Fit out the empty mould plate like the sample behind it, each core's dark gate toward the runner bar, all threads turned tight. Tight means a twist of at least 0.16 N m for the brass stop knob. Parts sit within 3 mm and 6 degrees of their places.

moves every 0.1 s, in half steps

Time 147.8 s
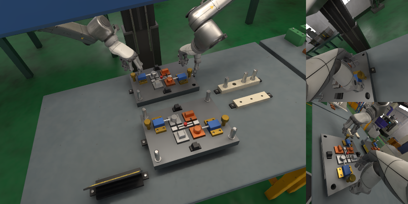C547 R459634428500600499590500457055t513514634i525587636m507583636r489544571e383533397 L527636428501600501564500424056t513484634i525412636m506413635r489457571e595537448

R499498502502392499500t502510500i500489500m500495500e488422499 L501498502498396501500t502490500i500511500m500511500e563490564
R498496501502396499500t502510500i500495500m500495500 L499498502498400501500t501491500i500511500m500510500
R496498501502404501500t501504500i500494500m500496500 L499498502498408501500t500496499i500504499m500503499
R496500499501412502500t500503500i500496500 L499500502498416501500t500503500i500501500m500501500
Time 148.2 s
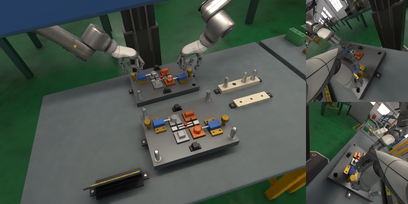C547 R459634429501600499595500530038t514524634i525578636m507576636r489544571e380522397 L527636427502600501599498485036t514475633i525422635m506422635r489457571e607534461

R496498499501418502500i500497500 L497498503499422502500t500501500i500502500m500502500e541528568
R498498499502420501500t501510498i500494498m500495498r500500499 L494496507499424504500i500500501m501500500e544576598
R502498501502416501500t500501500i500499500m500500499r500500501 L498500508498422501500t501485498i499507499m500506498r500500498e534614618
R503500503502406501500t500500501m500501500 L498502506496410501500t500499500i500501500m500501500r501500500
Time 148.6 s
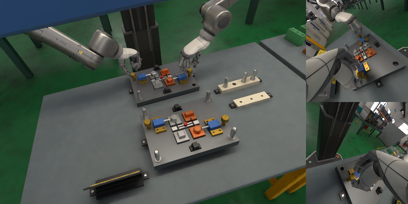C547 R458634428500600500559500581030t515528633i525574635m507573634r489544571e381528397 L527636428501600503590498543029t515471633i525426635m507425634r489456570e615548480

R503504503502398501500t499497501r500500501 L499504502496400499500t499500500i500502499
R504510501500394500500i500501500 L502506501496396499500i501498500r500500501
R502514501499392502500 L500508500494396498500
R499514502499392502500 L498510501494396498500
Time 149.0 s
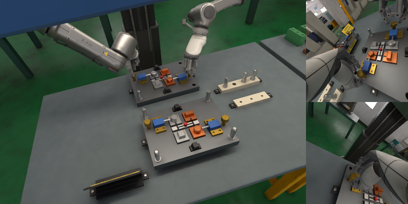C547 R458637428501600500483500599033t515526634i525575636m507575635r489544572e401531392 L527638428500600502535498594033t515474634i526425635m507425635r489457571e608578503

R499514502499392502500e629498487 L498508501497396497500e403624540
R501512502499392502500e630494496 L498506501497396497500e389612518
R501510502499392502500e624494505 L498506501497396497500
R501506502499392502500e616486511 L497504503499396496500
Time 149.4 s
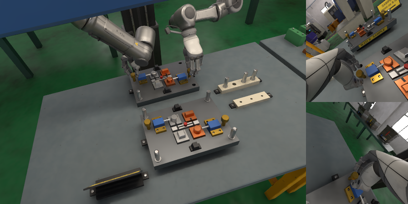C547 R458640428501600501417500556033t515526634i525575636m507575635r489544572e426530391 L527640428499600501459499591034t515474634i526424635m507425635r489457571e586603509

R501502502498406501500 L495500503499410496500
R501500502498446501500 L495498503499448496500
hold
hold
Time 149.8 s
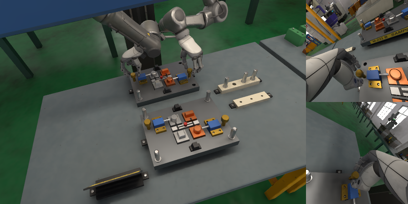C547 R458640428500600500403500525033t515526634i525575636m507575635r489544572e440528393 L527640428500600501432500573034t515474634i526424635m507425635r489457571e569612508

hold
hold
R497498503 L498498501
L496498501
L496498501
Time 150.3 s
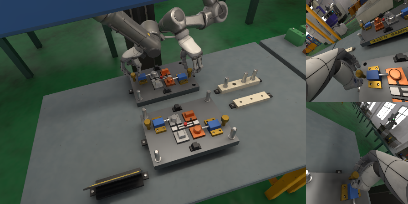C547 R458640428500600500403500525033t515526634i525575636m507575635r489544572e440528393 L527640428501600501432500573034t515474634i526424635m507425635r489457571e568612507

hold
L498498501
hold
Rt500503500i500497500m500498500 Lt500499500i500501500m500502500
R497500503500502500500t501505500i500494500m500495500 L499498502500502500500t501495500i500505500m500505500
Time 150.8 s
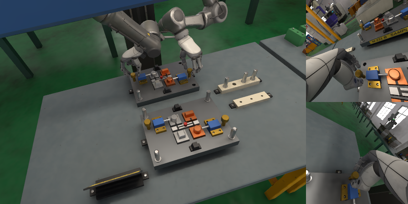C547 R458640428500600500403500525031t515527634i525574636m507574635r489544572e440528393 L527640428501600501432500574032t515474634i526425635m507426635r489457571e568612507

R497500503500504500500t501505500i500494500m500491500 L499498502500504500500t501492500i500508500m500509500
R499498502500506500500t501505500i500494500m500495500 L499498502500506500500t501490500i500509500m500505500
R499498502500506500500t501504500i500495500m500495500 L499498502500506500500t500498500i500504500m500505500
R498498501500504500500t500504499i500498499m500499499 L499498502500506500500t500501500i499500500m500501500
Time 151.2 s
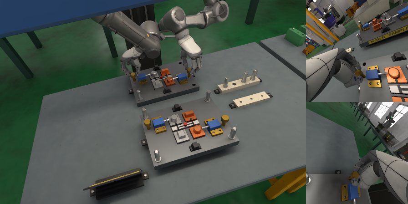C547 R458640429500600500404500529020t515531635i526568636m507567635r489544572e439528393 L527640428500600501435500576019t516468634i526433635m507432635r489457571e570612507

R498500501500518500500t501515495i499494497m500494497r500500497 L499498502500518500500t501488496i499505498m500507497r500500498e530486496
R499500502500558500500t503527490i498488496m499489495 L498500499500558500500t502475491i498511496m500511495r500500497
R498498501500594500500t503531487i498486495m499488494r500500497 L498500499499594502500t502477492r500500497e621426506
R496498501501608498500t503531487i497484495m499487495r500500497 L498498501499608502500t502475491i498510496m499511495r500500497
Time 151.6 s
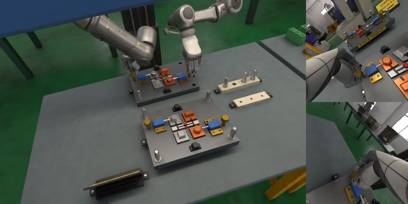C547 R459640429499600500423500563016t516534634i526567635m506564633r489544569e428531391 L527640428501600501470500595016t516467633i525435634m507434634r489456568e585603508

R496500501501610498500t503532487i497484494r500500497 L498498501501610502500t503472489i498511496m499512494r500500497e625384486
R496500501501612498500t503531487r500500497 L498498501501610502500t503470488i498512496m499513494r500500497
R495500503500612500500t503529488m500490495r500500497e382510513 L498498501501612502500t503470488r500499497
R493500502500610500500t502527489i498487495m500491496r500501497 L498498501501612502500t503471488r500499497
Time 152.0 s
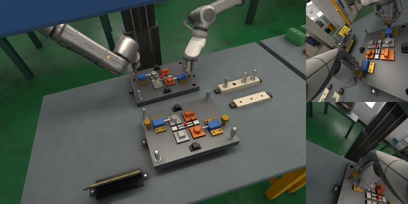C547 R459640428500600500495500600015t516534634i525566635m506563634r489544565e402534392 L526640428502600501551498586015t516466633i525435634m505435634r489456565e608577502

R493500502501608498500t502525491i498488496m500493497r500501497 L498498501501606504500t502471488r500499497
R493500504501600498500t502523492i498489497r500501497 L498498501501596504500t502471488r500499497e518352372
R494500505500590500500t501522493m500494498r500501498 L496498501501588502500t502472489
R494500505500580500500t501522493i499490497 L498498501501580502500t502472489i499511496m501511495r500499498
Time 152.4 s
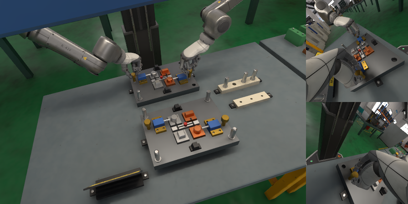C547 R459640428499600500570500572016t516533634i525566635m506563634r489545561e382534397 L527640428500600500598500522015t516466633i525435634m505435634r489455561e613546476

R494500507501572498500t501521493r500502499 L501500498502570501500t502473489i499510496r500499499e444386371
R494500507501566498500t501520494i499491497m501495498 L501500498501564498500t501473490e457462427
R498500508500570500500t500518494m501495498 L498498501501572498500t501475491e467520461
R502500509502588501500t500518494e525474486 L498498501502590499500t501476491
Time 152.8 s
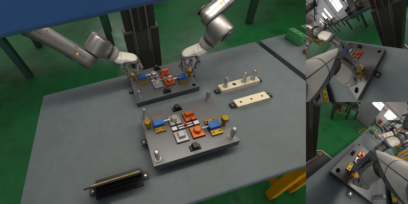C547 R459640428501600500597499526016t516533634i526566635m507564634r489547560e378529398 L527640427501600500595499469015t516465633i526434634m507434635r489454560e606535460

R502498509502604501500t500518494e504510499 L498500501502604501500t501476490
R500500508500610500500t501520494i498493498m500496498e459568526 L495498503502610501500t501476491
R495500509499610502500t501522493i498495498e442612548 L495498503502612499500t501475490i497512496
R495500509499610502500t501523493i498494498e471622544 L495498503501612498500t501474490m499513494
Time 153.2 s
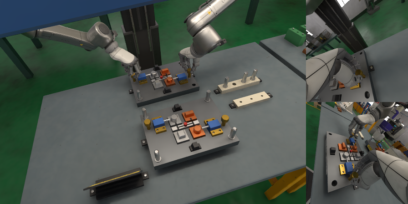C547 R458640428500600501585500447016t516533634i525566635m507564634r489547560e372541403 L527640427500600500543500410015t516465633i526434635m507434635r489454560e592539446

R500502508499610502500t501522493m500495498e509624534 L497498503500612500500t501474490
R502500507499612502500t501522493i499490497m499492497e537628531 L499498504502612501500t501474490
R502500507499612502500t501522493e552628536 L497498503501612498500t501475490
R502502507498612501500t501521493e560628545 L497498503501612498500t501475490
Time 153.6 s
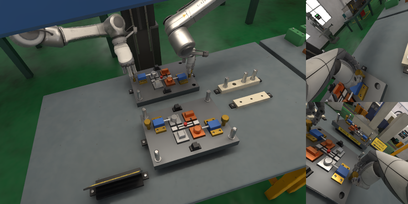C547 R458640428500600501518501402016t516533634i526566635m506564634r489547560e377567410 L527640427500600500461500408015t516465633i525434635m506434635r489454560e577538435

R502500507498598501500t501521493m500493497 L497498503501598498500t501475490
R505500506498554501500t500520493m500494497 L497498503500556500500t501475490
R503500505499518502500t500519494 Lt501475490
Rt500518494i498491497 Lt501475490
